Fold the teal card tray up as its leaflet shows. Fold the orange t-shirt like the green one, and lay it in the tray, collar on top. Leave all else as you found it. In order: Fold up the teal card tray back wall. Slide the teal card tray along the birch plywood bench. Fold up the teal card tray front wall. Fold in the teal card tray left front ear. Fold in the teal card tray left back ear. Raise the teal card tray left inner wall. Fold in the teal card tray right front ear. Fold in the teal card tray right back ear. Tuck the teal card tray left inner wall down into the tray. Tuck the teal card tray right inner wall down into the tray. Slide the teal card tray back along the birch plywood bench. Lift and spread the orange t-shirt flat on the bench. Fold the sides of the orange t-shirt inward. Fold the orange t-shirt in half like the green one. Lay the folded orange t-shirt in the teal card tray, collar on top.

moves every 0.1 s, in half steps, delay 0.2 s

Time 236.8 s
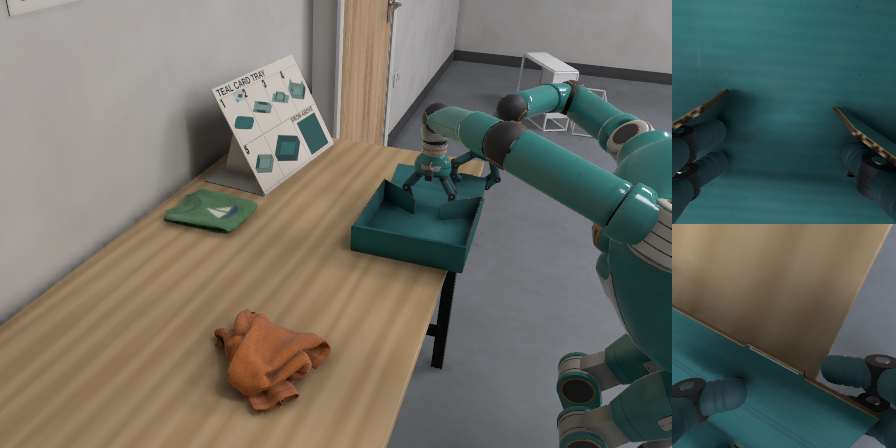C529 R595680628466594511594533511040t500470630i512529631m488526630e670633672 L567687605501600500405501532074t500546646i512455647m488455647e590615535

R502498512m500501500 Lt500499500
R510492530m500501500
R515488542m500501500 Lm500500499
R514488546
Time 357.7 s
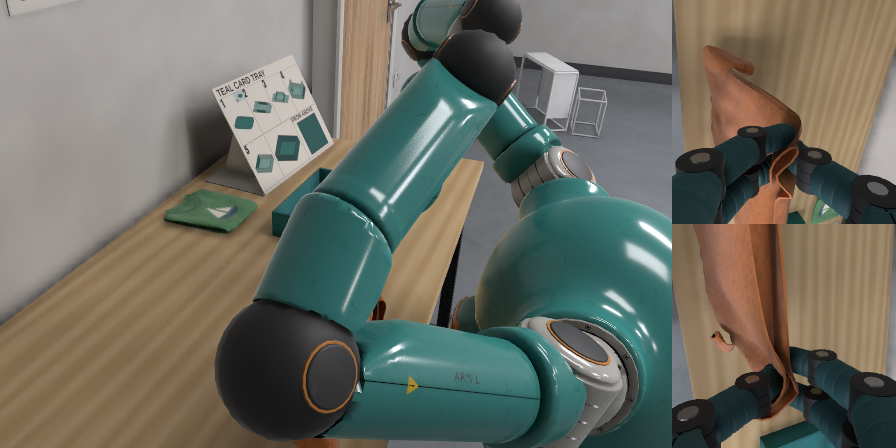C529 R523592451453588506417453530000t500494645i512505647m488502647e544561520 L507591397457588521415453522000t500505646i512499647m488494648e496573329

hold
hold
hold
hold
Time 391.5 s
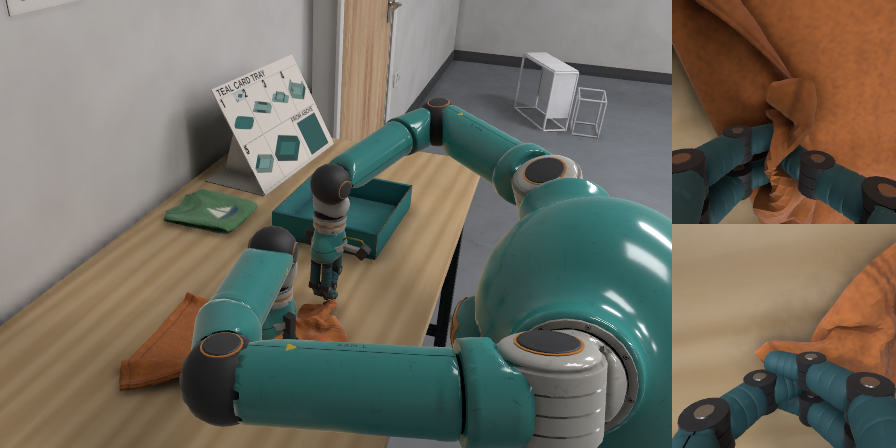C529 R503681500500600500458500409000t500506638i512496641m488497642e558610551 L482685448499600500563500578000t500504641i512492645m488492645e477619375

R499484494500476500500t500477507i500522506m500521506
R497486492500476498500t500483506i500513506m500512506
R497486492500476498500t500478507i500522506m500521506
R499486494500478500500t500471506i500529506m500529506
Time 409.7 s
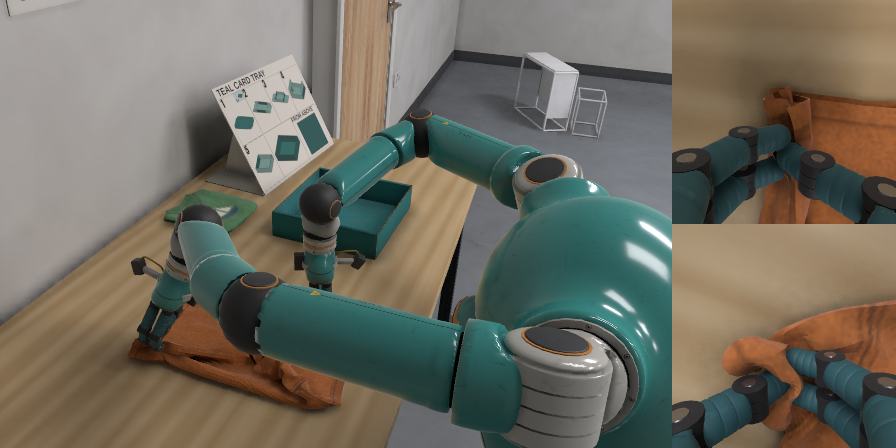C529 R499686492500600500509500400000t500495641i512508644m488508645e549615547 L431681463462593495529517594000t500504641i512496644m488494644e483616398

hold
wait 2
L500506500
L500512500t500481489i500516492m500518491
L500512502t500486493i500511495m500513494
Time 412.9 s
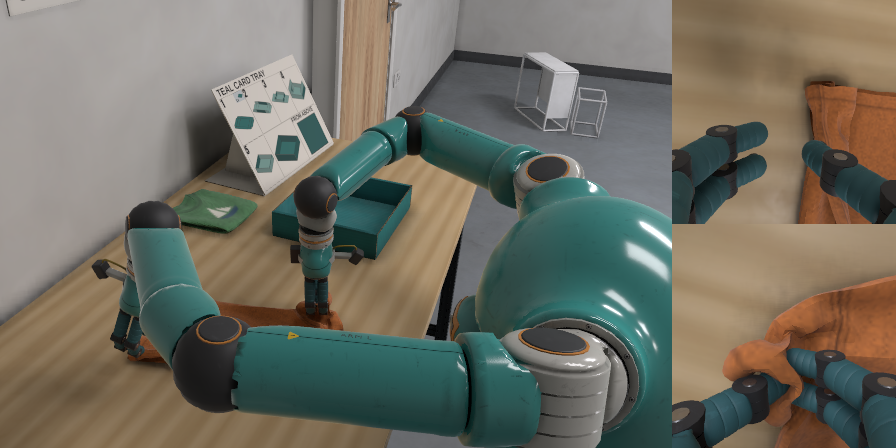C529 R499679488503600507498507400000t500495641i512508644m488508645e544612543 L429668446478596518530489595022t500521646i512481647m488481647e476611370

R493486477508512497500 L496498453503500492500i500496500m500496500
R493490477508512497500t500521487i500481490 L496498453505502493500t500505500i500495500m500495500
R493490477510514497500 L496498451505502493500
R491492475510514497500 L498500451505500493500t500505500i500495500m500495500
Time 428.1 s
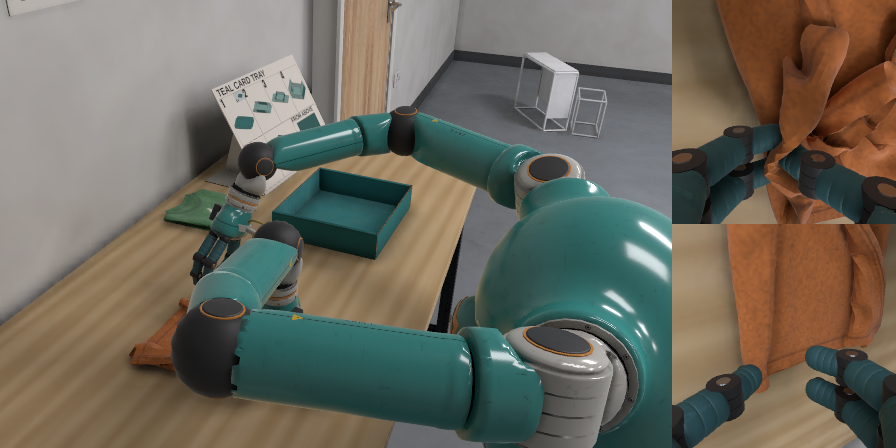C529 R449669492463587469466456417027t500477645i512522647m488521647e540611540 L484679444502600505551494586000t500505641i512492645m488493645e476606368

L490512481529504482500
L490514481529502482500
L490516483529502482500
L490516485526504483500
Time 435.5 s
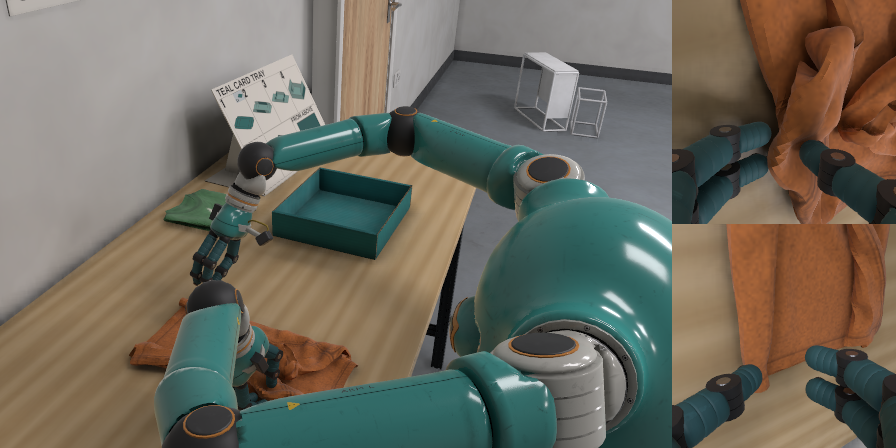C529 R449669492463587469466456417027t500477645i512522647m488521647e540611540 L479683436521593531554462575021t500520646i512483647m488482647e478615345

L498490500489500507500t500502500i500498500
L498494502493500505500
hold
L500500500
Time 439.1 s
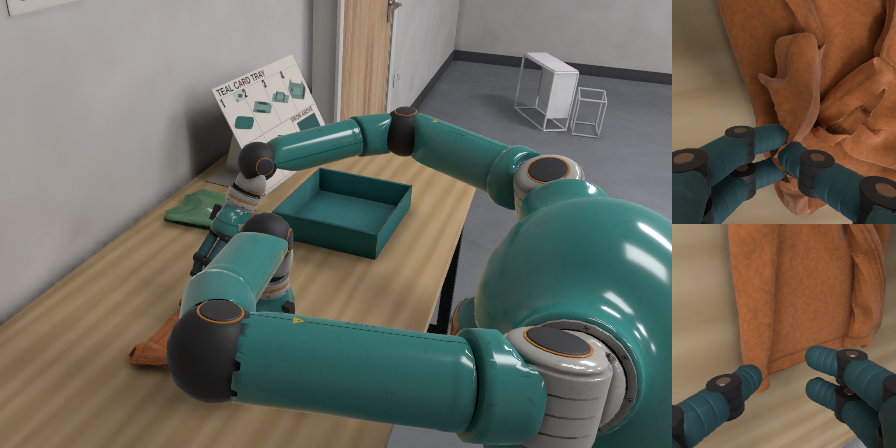C529 R449669492463587469466456417027t500477645i512522647m488521647e540611540 L483674443503600505556494582000t500505642i512493645m488494644e476603366

hold
hold
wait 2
L504500513487494508500
L511498526474488517500
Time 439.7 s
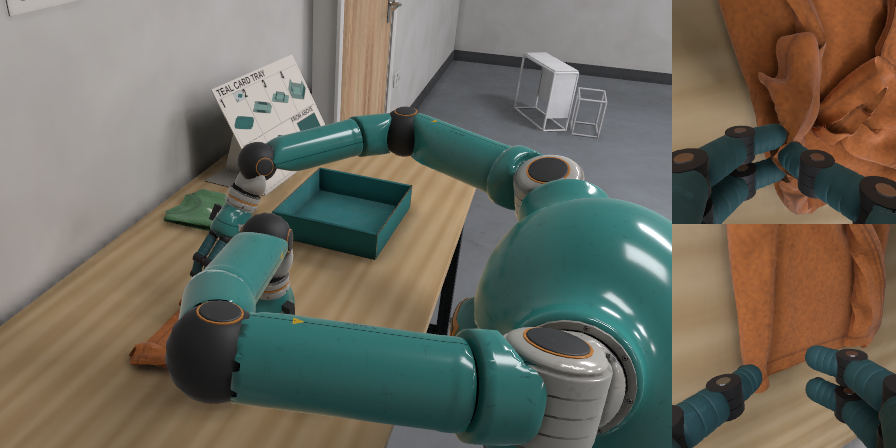C529 R449669492463587469466456417027t500477645i512522647m488521647e540611540 L483674443503600506556494582000t500505642i512493645m488494644e476603366

L516500534469492520500
L514504532469496520500
L514508530469498520500
L514512528467500518500
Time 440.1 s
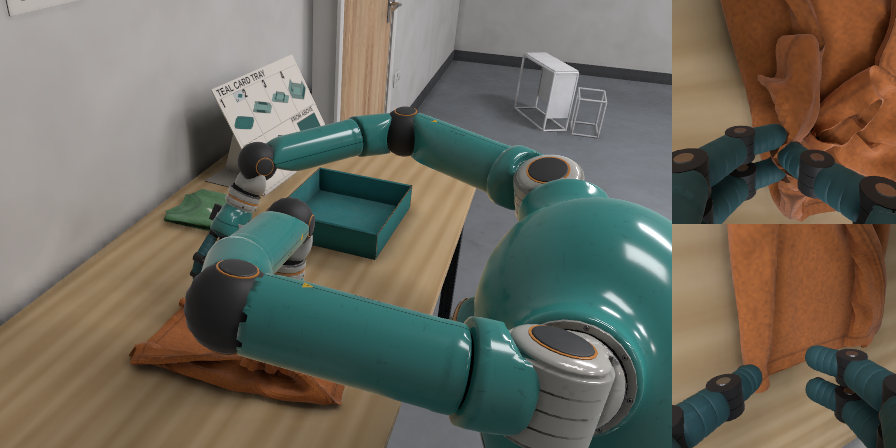C529 R449669492463587469466456417027t500477645i512522647m488521647e540611540 L485674448492599487551515584000t500505642i512493645m488495644e478600380

L514514528469500518500
L513516526471500518500
L509518521476500517500
L508516517478500513500
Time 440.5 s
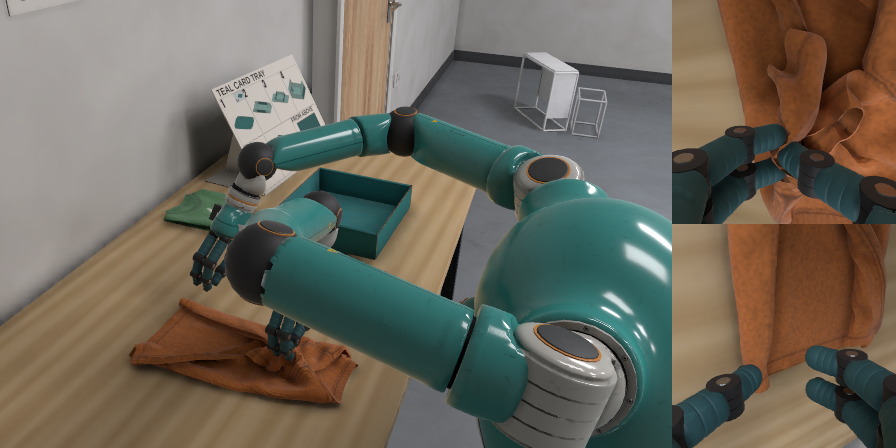C529 R449669492463587469466456417027t500477645i512522647m488521647e540611540 L488677453479591465547541578000t500505642i512493645m488495644e485600401

L505510511487500508500
L503504504
hold
hold
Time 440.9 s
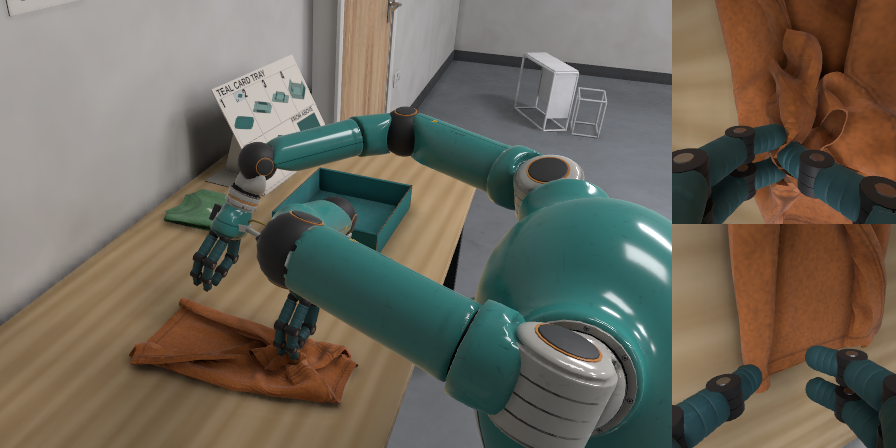C529 R449669492463587469466456417027t500477645i512522647m488521647e540611540 L489679456471584453543555572000t500505642i512493645m488495644e492604414

hold
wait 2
L504500488511492493500
L509500479524486487500
L512502473530482486500
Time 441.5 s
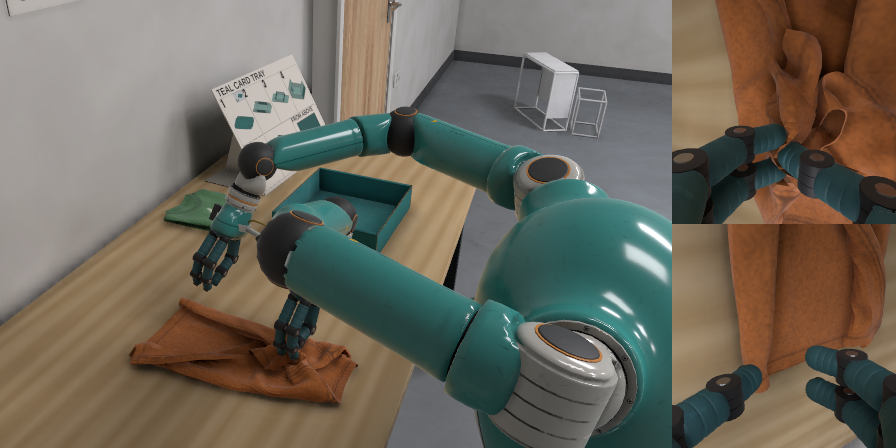C529 R449669492463587469466456417027t500477645i512522647m488521647e540611540 L489679456471584454543555572000t500505642i512493645m488495644e493604414

L512504473530482486500
L512504473530482486500
L511504475530482488500e472500424
L509506477530482488500e476500422
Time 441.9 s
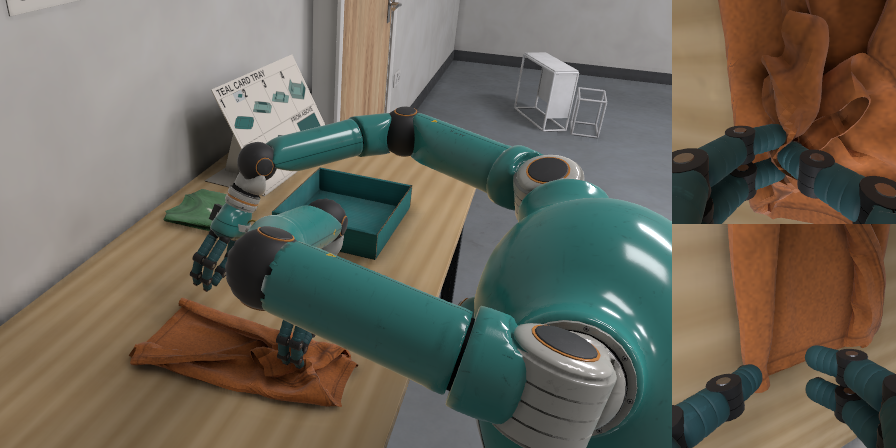C529 R449669492463587469466456417027t500477645i512522647m488521647e540611540 L491680451485594469538535586000t500505642i512493645m488495644e484602400

L507506479530482490500
L505508480532484490500
L504504484529488492500
L503502490519492494500
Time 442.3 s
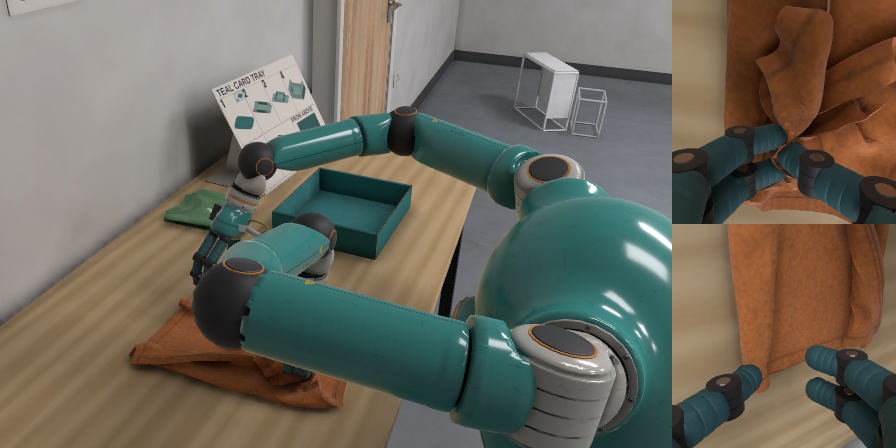C529 R449669492463587469466456417027t500477645i512522647m488521647e540611540 L494681446496599489527511596000t500505642i512493645m488495644e478603383

Lt500477485
hold
hold
hold
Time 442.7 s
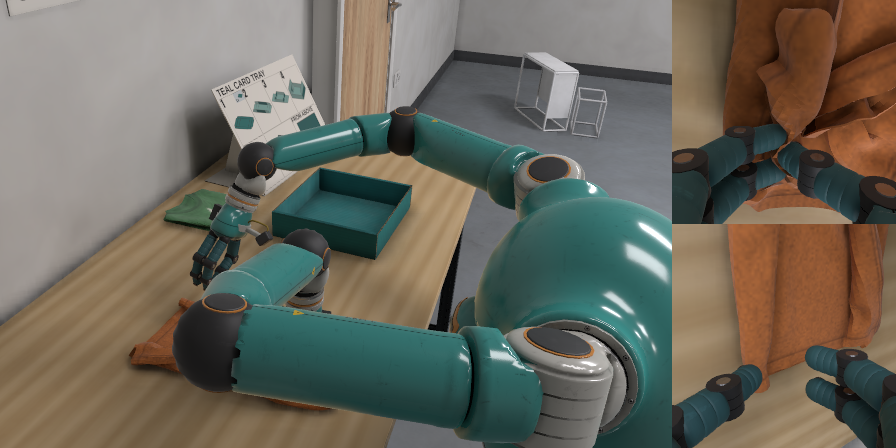C529 R449669492463587469466456417027t500477645i512522647m488521647e540611540 L494682445500600504521496598000t500505642i512493645m488495644e476605372

R528500490501496490500t500504500i500495500m500496500 L500500502503502494500
R557500481500492482500t500505500m500495500 L501500504506504489500
R567500481501492478500t500505500i500495500m500495500 L501502506506504485500
R567502481503492478500t500505500i500494500m500495500e507484505 L501502506506504485500
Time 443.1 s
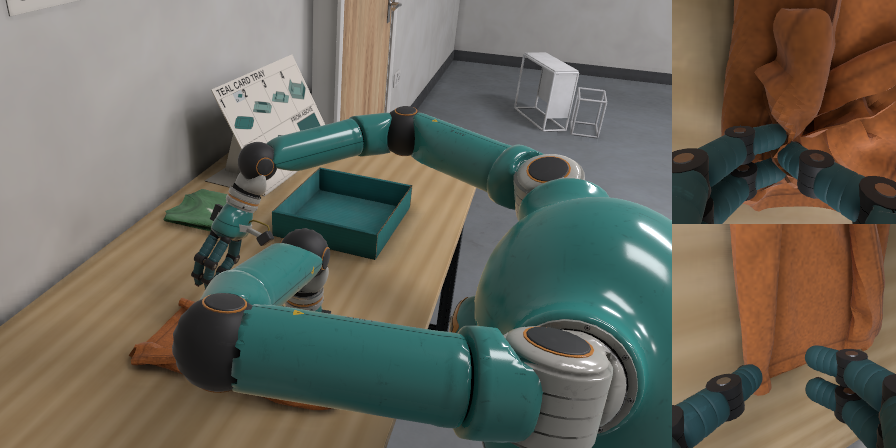C529 R451669491466589468465457417026t500478645i512521647m488521647e540611540 L495682445502600505521495598000t500505642i512493645m488495644e476605372

R565502480503490478500t500505500i500495500m500495500e506484503 L499502506508502485500
R563502480501490476500t500505500i500494500m500495500e506488503 L499502506508502485500
R565506480501492476500t500505500i500495500m500495500 L502504502508504485500
R563504480501492478500t500508497i500493498m500494498 L500504502508504485500
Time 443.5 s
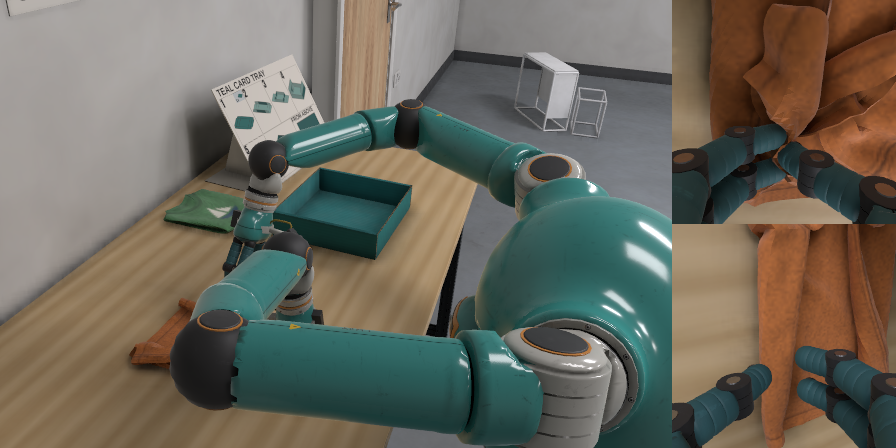C529 R466669486482593468465464414013t500484645i512514647m488515647e542608542 L495682446513599509523488597000t500505642i512493645m488495644e476608369

R561504478501492478500t500502500i500498500m500498500 L500504502508502485500
R562510474503490476500m500499500 L500504500508502485500
R563516468503490476500 L500504500505502491500
R561520466501492480500i500501500
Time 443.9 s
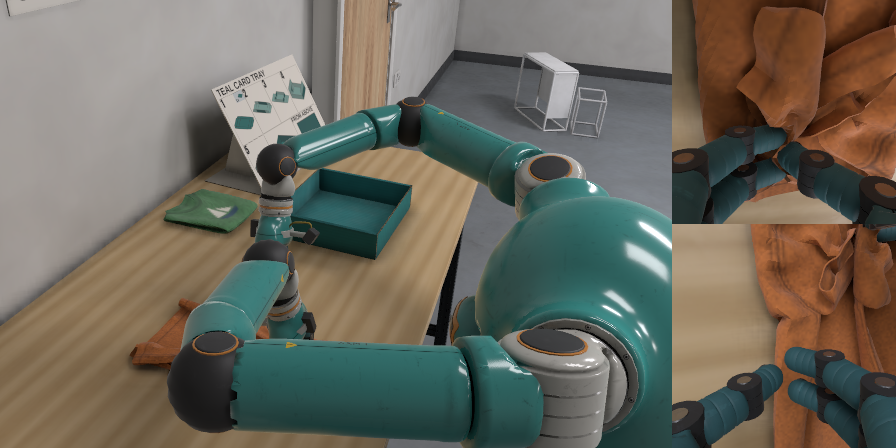C529 R480670482500595468464470411000t500491644i512508646m488509646e543607542 L495683447525596515523480595000t500505642i512493645m488495644e476612365

R557526465500496488500e496504497
R551532466501498494500
R542538469
R532546472 L500500500
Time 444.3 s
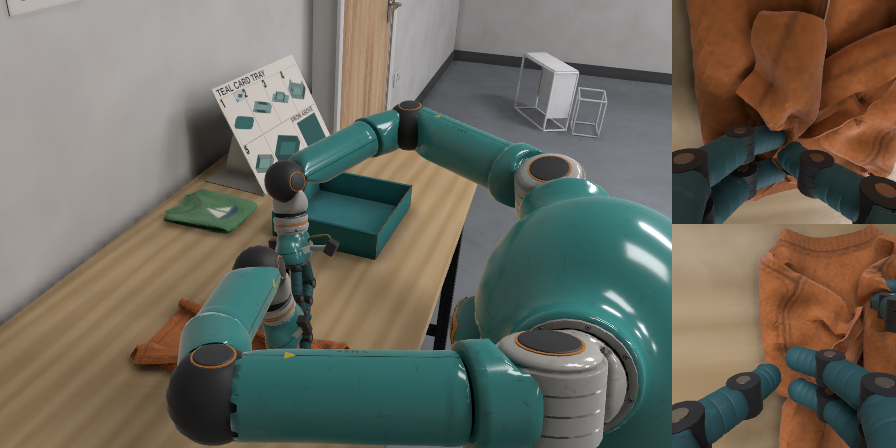C529 R494675475515594470466476409003t500489645i512509647m488510647e542609541 L495683447529594517523476594000t500505642i512493645m488495644e476614364

R518538484 L500506500
R505522495 L502510500
R500516500 L502512500
R500516500 L500514500
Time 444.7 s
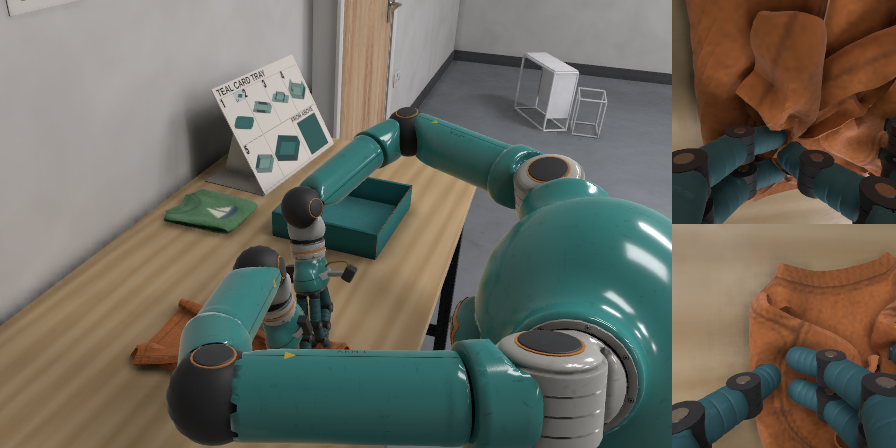C529 R501683469515594470466477409003t500489645i512510647m488510647e542612541 L495683447529594517523476594000t500505642i512493645m488495644e476615364

hold
R502506500 L502506498
R512506498 L513504496
R525504493t500498501 L525506491
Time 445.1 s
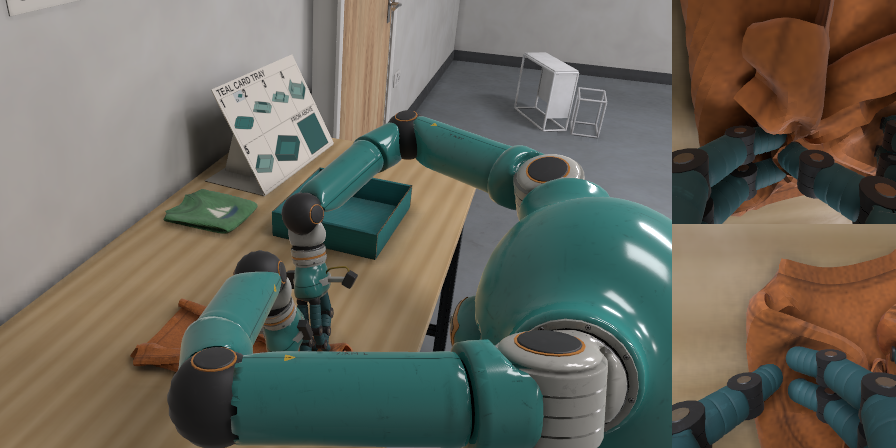C529 R501685469515594470466476409002t500490645i512510647m488510646e541614541 L495685447529594517523476594000t500505642i512493645m488495644e476616364

R534504490 L534506490
R536504491t500497502 L536504489
R536504491t500496502 L536504489
R533506492 L532506490
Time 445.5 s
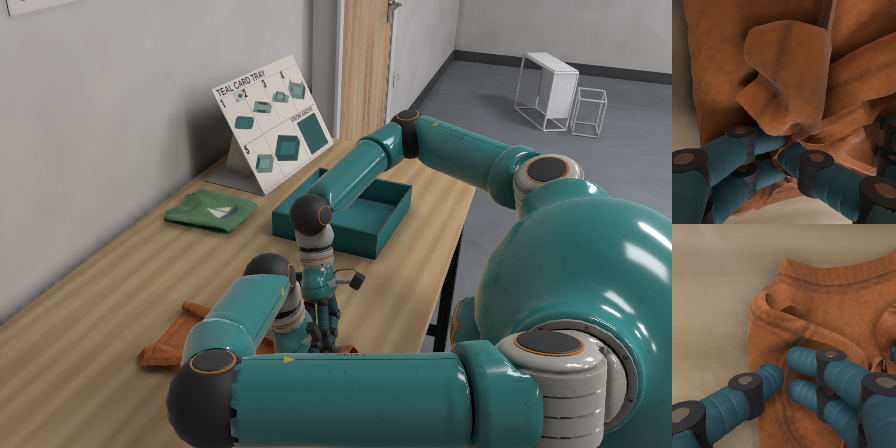C529 R505685467515594470466476409001t500491644i512510647m488510646e543614542 L500685446528594517523476594000t500505642i512494644m488495644e476615363

R521506495t500495502 L521506493
hold
hold
Rt500494502
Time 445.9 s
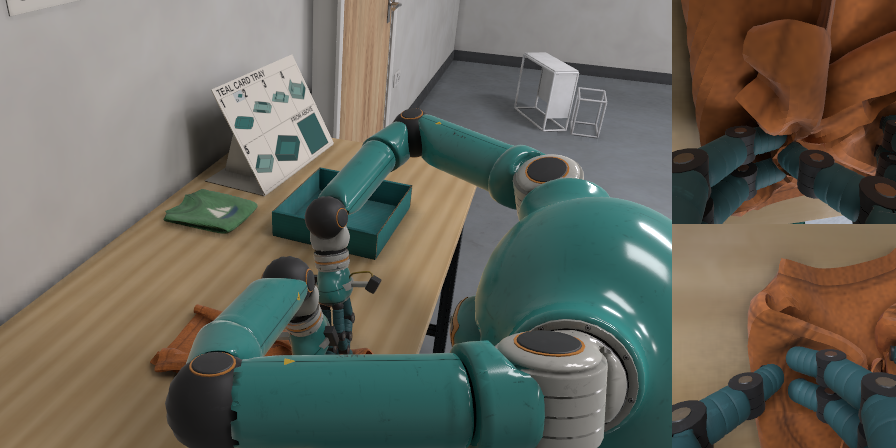C529 R511685466515594470466476409001t500491645i512510647m488510646e545613544 L506685444528594517523476594000t500505642i512494644m488495644e476615362

hold
R506506501 L502504498
R517506496t500494503e502492502 L513504494
R529506494t500494503e506496503 L525506491
R536506491t500493503e507500505 L532506490
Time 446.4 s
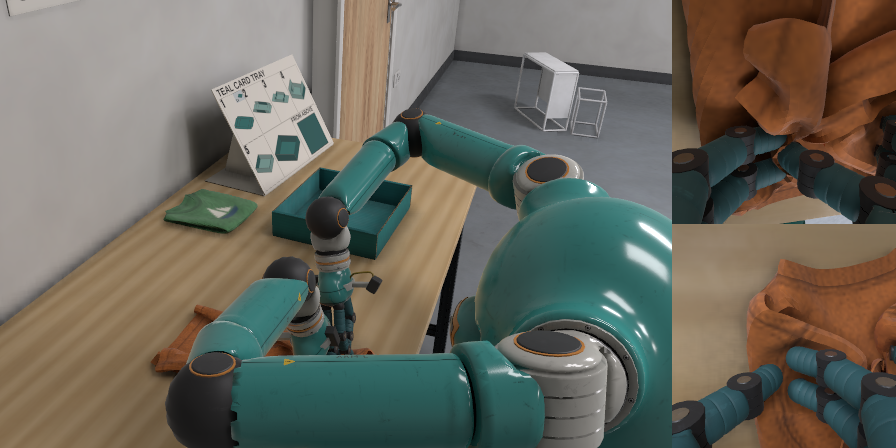C529 R511685465515594470466476409002t500490645i512510647m488510646e545613544 L506685444528594517523476594000t500504642i512494644m488495644e476615362

R536506491m500500501 L532506490
R536506491 L532506490
R535506493 L532504490i500520490
R535506493 L532506490e499496504
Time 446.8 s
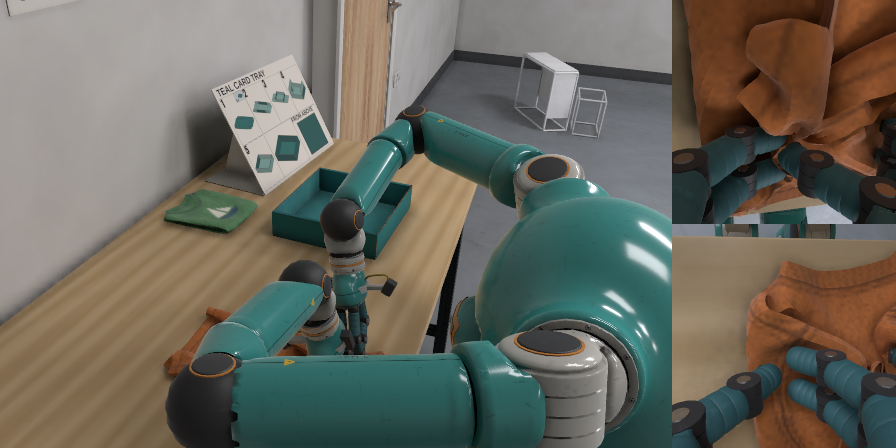C529 R518685463515594470466476409003t500490645i512510647m488510647e546612545 L512685442528594517523476594000t500504642i512494644m488495644e476615362

R536506491 L532506490
R536506491m500501500 L532504488
R536508491 L532506488
R536508491 L532506490
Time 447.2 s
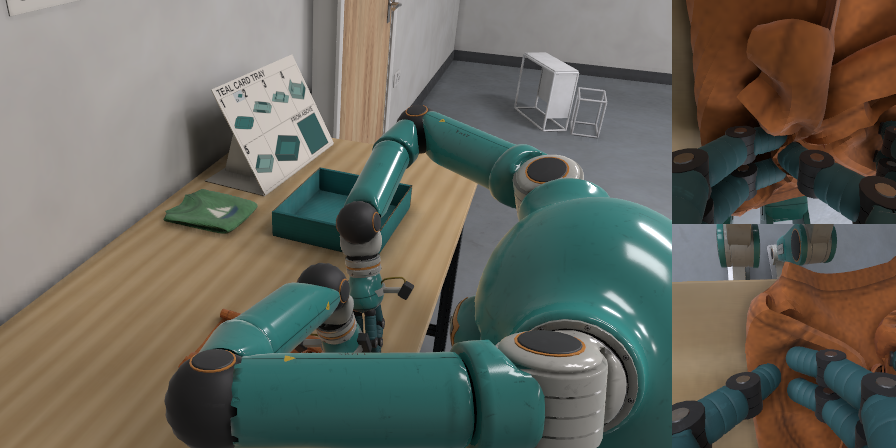C529 R525685461515594470466476409003t500489646i512510647m488509647e547612546 L518685440528594517523476594000t500505642i512494644m488495644e476614362

R535506493 L530504490
R523498495t500493502 L519498492
R510492499t500491502i500502500m500503499 L508492497
R502486500 L502492498t500484491i500515493m500513494
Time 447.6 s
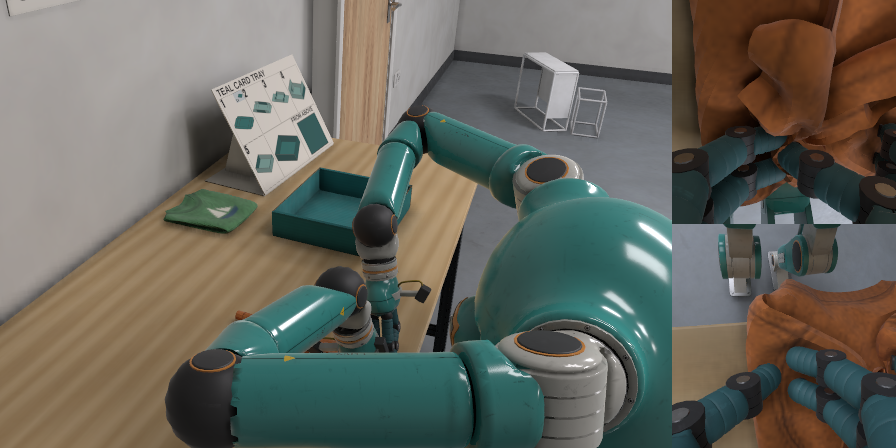C529 R532685459515594470466476409003t500489646i512510647m488510647e548613546 L524685438529594517523476594000t500505642i512494645m488495644e476615363

R500484502t500493501i500504500m500504500 Lt500498499i500503499m500501500
R500484502t500497500 L500498500t500508503i500494502m500493502
R500484500t500501498i500504500m500503500 Lt500511503i500492502m500490502
R500482500t500503498 Lt500514503i500489502m500488502
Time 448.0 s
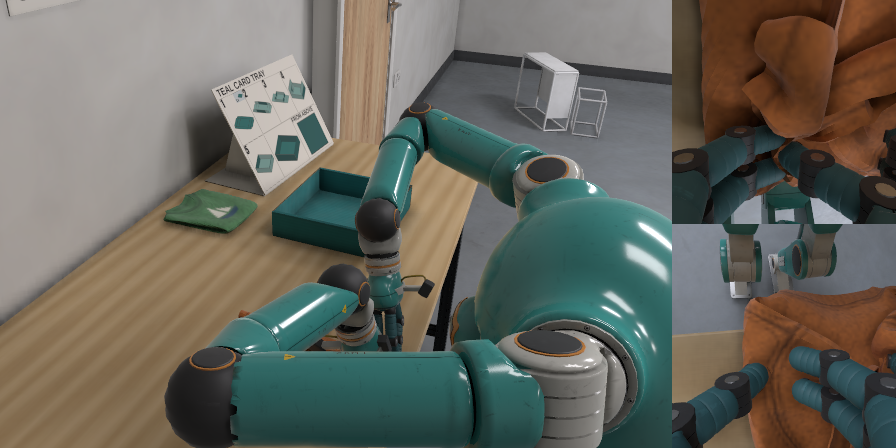C529 R532682460515594470466476409015t500480647i512512646m488513646e549611546 L525684438529594517523476594000t500505643i512493645m488494645e476614363

R500482502t500502499i500503500m500503500 L500496500t500508501i500494501m500493501
R497482506 L498482500i500494500
R495480507t500499500i500502500m500503500 L496468499t500501500i500497500m500498500
R491478509i500502500m500502500e508478503 L494460497i500498500m500499500
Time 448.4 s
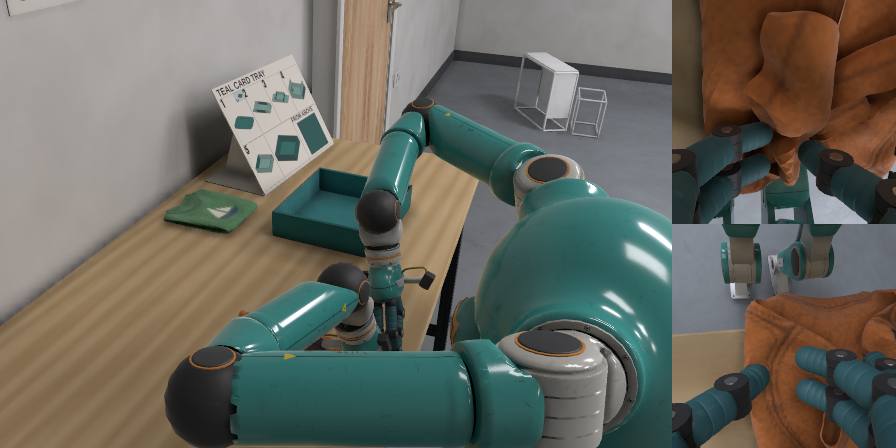C529 R532678460515594470466476409016t500482646i512516647m488516646e549609547 L525683438529594516523476594017t500518646i512484647m488483647e476614363

R491478509 L494464497
R493486505 L496478499
hold
L500500500
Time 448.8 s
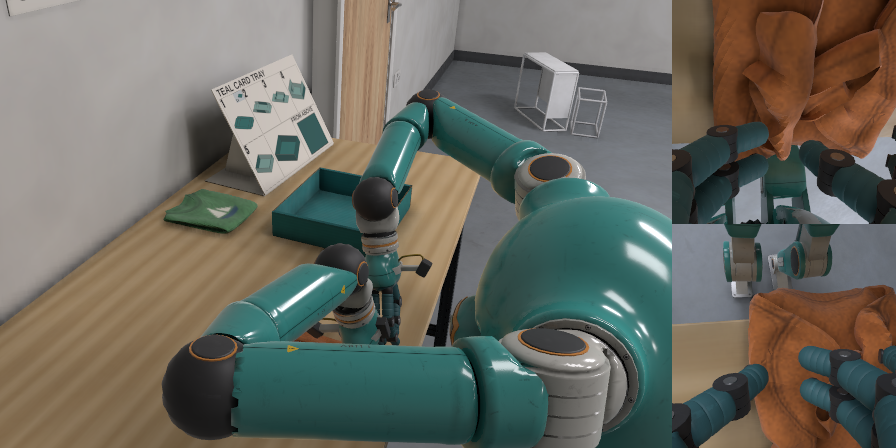C529 R530673462515594470466476409019t500481646i512518647m488518646e551605547 L524675438529594517523476594019t500518646i512482647m488482647e476609361

L500500500
hold
R496500503t500498500i500502500m500502500 L494498501t500504500i500497500m500496500
R466492516504498499500 L462488501496502499500
R434482528506498499500t500496500i500504500m500504500 L427476500494504501500i500497500
R417478531506498497500 L411472500494504501500t500505500i500495500m500495500
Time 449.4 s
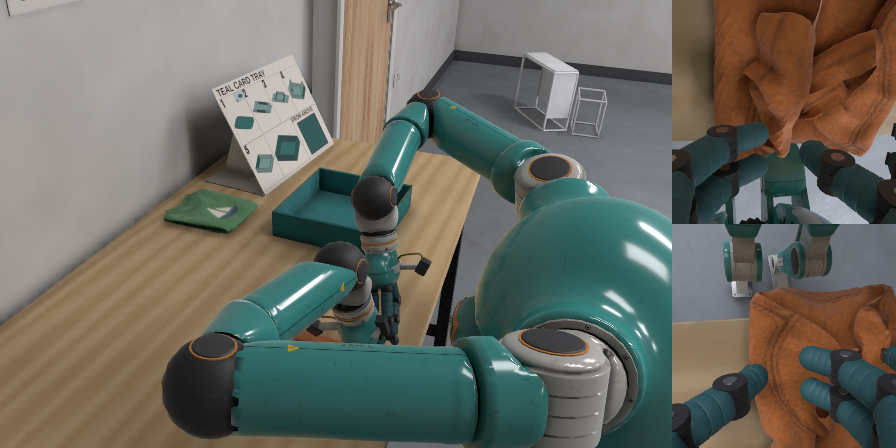C529 R530673462515594470466476409020t500481646i512518647m488518646e551605548 L523674438529594517523476594020t500519646i512482647m488482647e476608361

R417482531506496497500t500497500i500503500m500503500 L409474502494502501500i500496500e503480496
R421490530 L414484507494502501500t500505500i500494500m500495500
R426498526504498499500t500498500i500502500m500502500 L422496514496502501500i500497500
R428504527e471502478 L425504518496502501500t500504500i500495500m500495500
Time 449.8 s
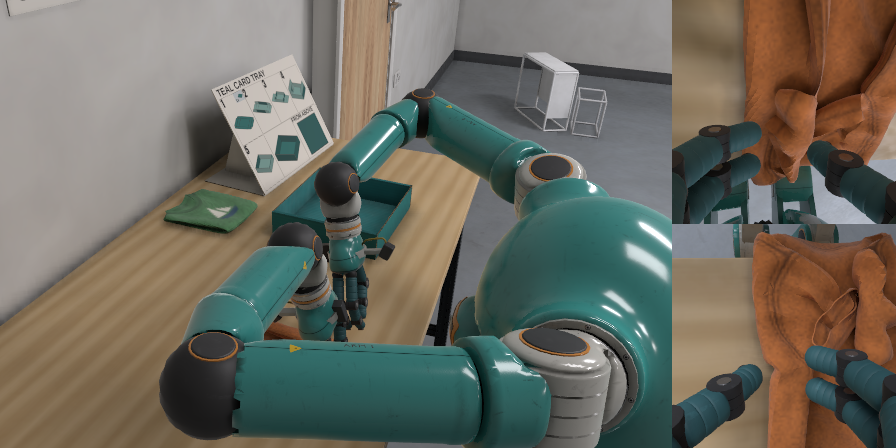C529 R514669469518595475468481407027t500477646i512522647m488522646e547604545 L505669438529595512525481595031t500525646i512477647m488477647e477605358

R428506527504498501500t500498500i500502500m500502500e473500478 L423504518496502501500
R428506525504498501500e471504476 L425504518t500505500i500495500m500495500
R430506525t500498500i500502500m500502500 L425504518498502502500m500497500
R428504525504498499500 L425506516496502501500t500505500i500496500m500496500
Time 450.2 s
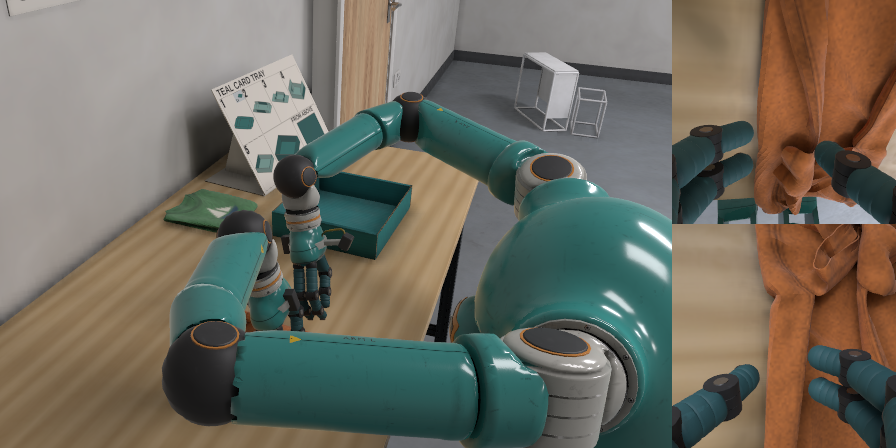C529 R498670475519595477469484406031t500475646i512524647m488524647e541605540 L488669441528596508527484595040t500529646i512472647m488472647e476606363

R426504526t500498500i500502500m500502500 L423504518i500497500
R428504525504498501500 L423504518496500501500t500504500i500496500m500496500
R430504525t500498500i500502500m500502500 L425504518496502503500t500503500i500496500m500496500
R428504525504500501500i500502500m500502500e460504450 L425504518t500504500i500495500m500495500
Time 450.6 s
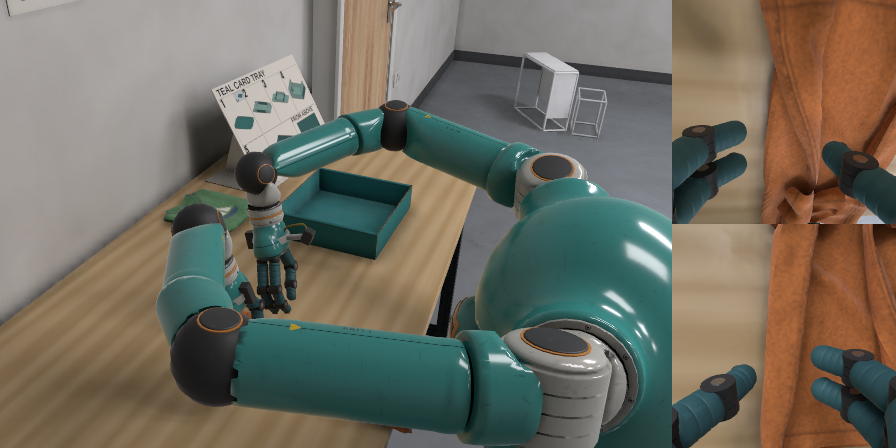C529 R482671481521596479470486406035t500473646i512525647m488525647e533607533 L472670445529596505528486595049t500534646i512468647m488468647e476608371

R432506525504500501500e459502446 L429504517498502502500
R458502515504498501500 L456502510
R485500504 L485502504
Lt500501500
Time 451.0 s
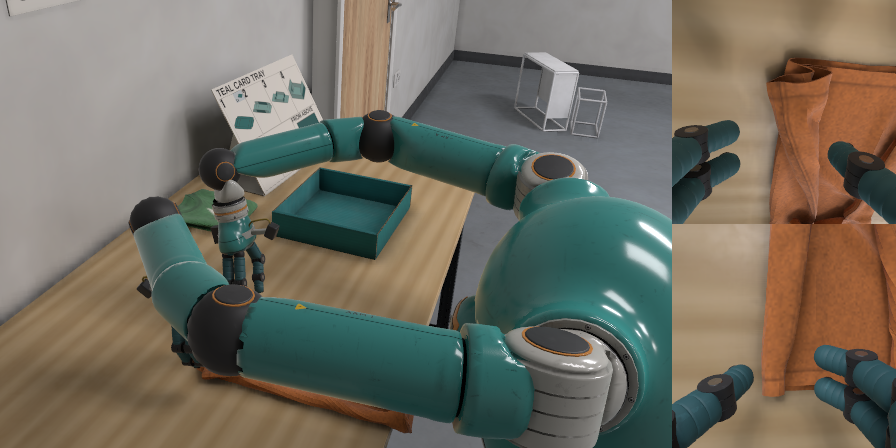C529 R467672486522596482470489405039t500471646i512528647m488528647e525609523 L455671449528596502530489595057t500538646i512463647m488463647e478609384

hold
hold
R500502502
hold
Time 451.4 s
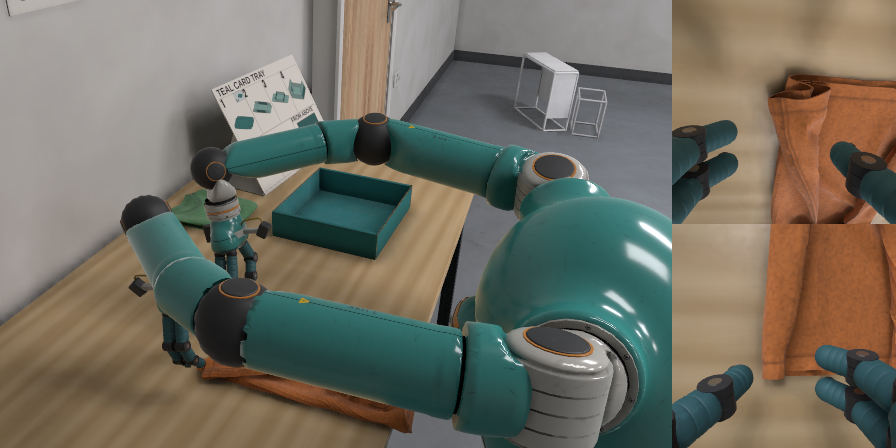C529 R465672487522596483471490405039t500471646i512528647m488528647e524609521 L454671449527596502530490595059t500539646i512462647m488462647e479610386

R502502502
hold
hold
hold
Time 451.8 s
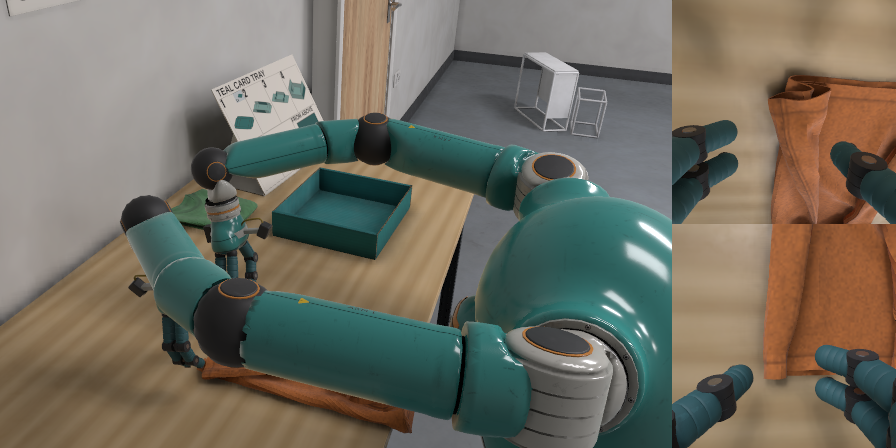C529 R466672487522596483471490405039t500471646i512528647m488528647e524609522 L454671449527596502530490595059t500539646i512462647m488462647e479610386

R502518500499500504500t500501500i500499500m500499500 L505518509496498503500
R506534501499502506500t500503500i500497500m500497500 L508538517493498509500
R508542503499502506500t500507498i500495499m500495499 L509546521492500511500
R506538503499500506500t500502500i500498500m500498500 L510542519493500509500
R502532500499500504500 L507534511
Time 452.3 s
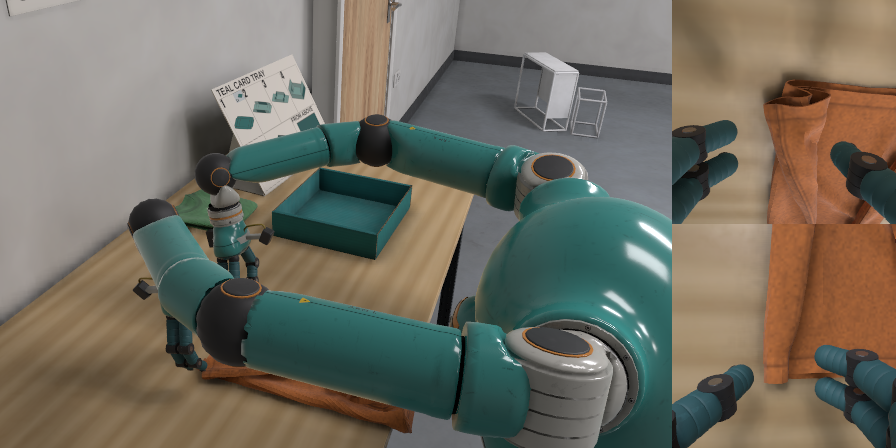C529 R466676487520597483471489405038t500472646i512527647m488527647e525610523 L454675451524597500529493595059t500539646i512462647m488462647e479611388

R500522498 L501526504
R500518500t500499500 L498520502
R500518500 L500518502
R500516500 L502516500
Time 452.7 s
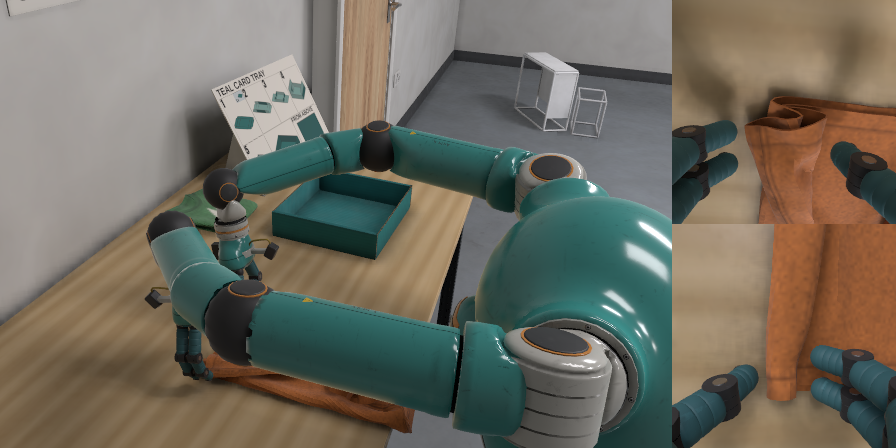C529 R467683488517597482471488405033t500475646i512525647m488525647e526614525 L456683454520598496529497596059t500539646i512462647m488462647e480614392

R500512500 L500514500
R500506500
R500504500 L500502500
hold
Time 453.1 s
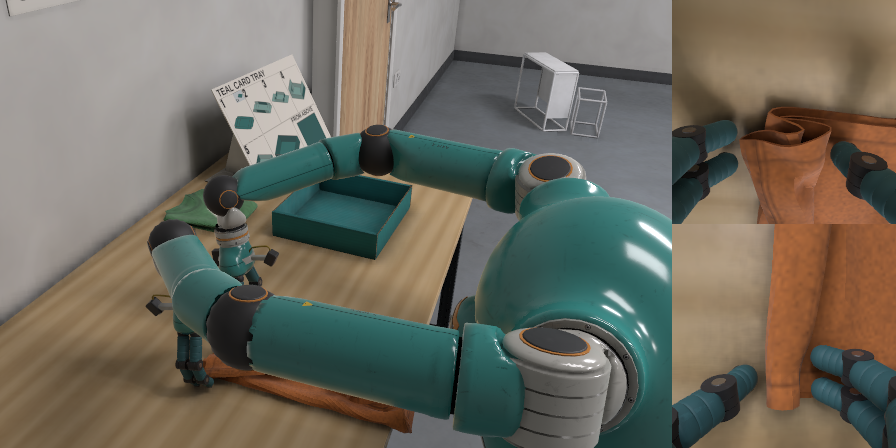C529 R467686488517597482471488405033t500474645i512525647m488525647e526616525 L456686454520598496529497596059t500539646i512462647m488462647e481616392

L500502500500500500500t500497500i500502500m500502500
Lt500490498i500508499m500508499
L500502500t500481496i500514498m500514498
Rt500499501 Lt500479495i500517497m500517497
Lt500483496i500515497m500515497
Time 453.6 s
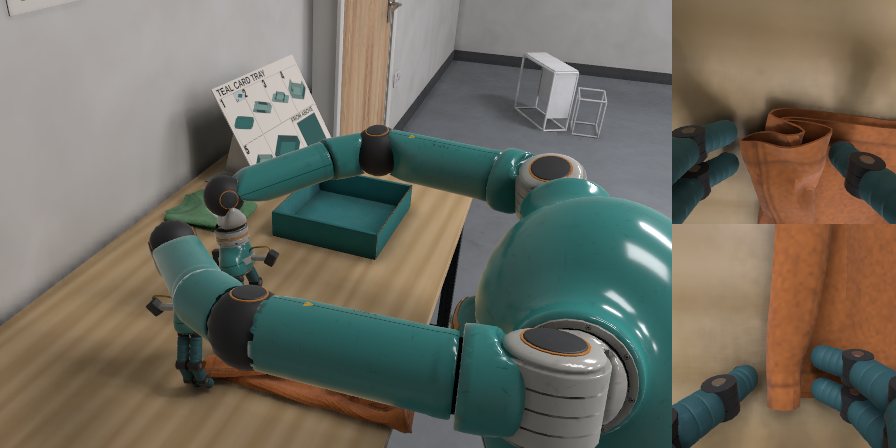C529 R467686488517597483471488405033t500475645i512525647m488525647e526616525 L456687454520598496529498596055t500536645i512463646m488464647e481616392

L498500498t500492499i500509499m500509499
Lt500499501i500504500m500503500
Lt500507503i500496502m500495502
Lt500514504i500490503m500490503
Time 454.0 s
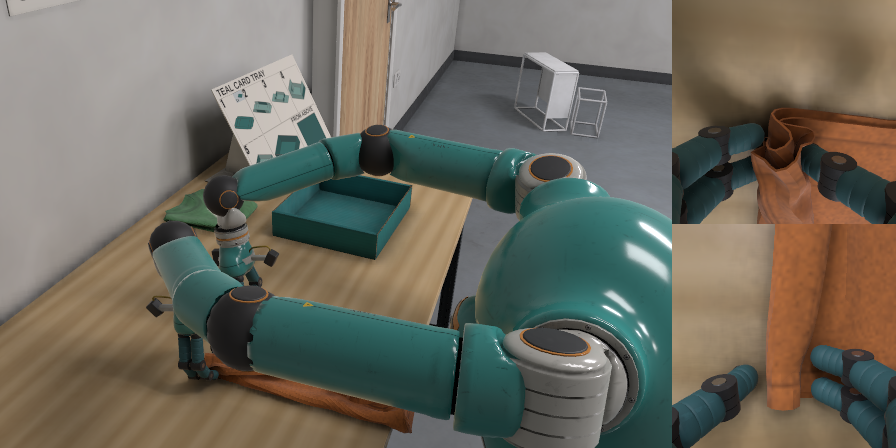C529 R467686488517597483471488405033t500475645i512525647m488525647e526616525 L456687454520598496529498596017t500515641i512481644m488481644e480616392

Lt500515503i500489502m500489502
Rt500498501 Lm500492501
Lt500505501i500493501
Li500495501
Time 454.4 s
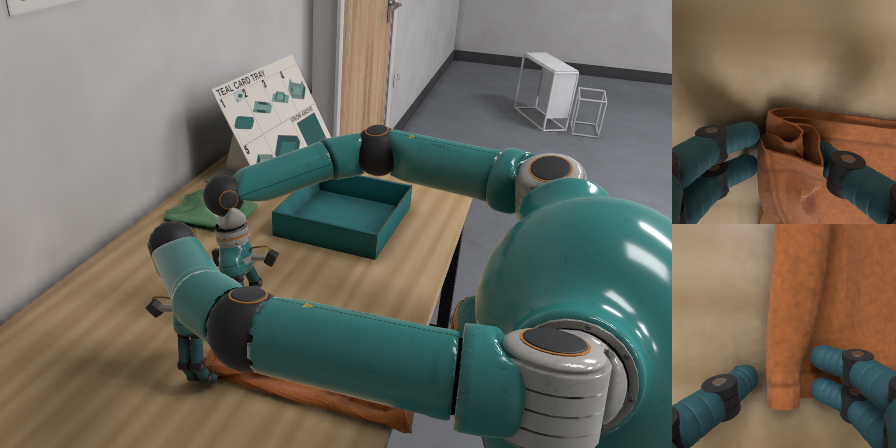C529 R467686488517597483471488405033t500475646i512525647m488525647e526616525 L456687453520598496529497596034t500526645i512475646m488474646e480616392

Rt500498500 Li500495501
Lt500497500i500501501m500502500
L498502498t500490498i500507499m500508499
Lt500482495i500514497m500514497
Lt500480494i500517496m500516496
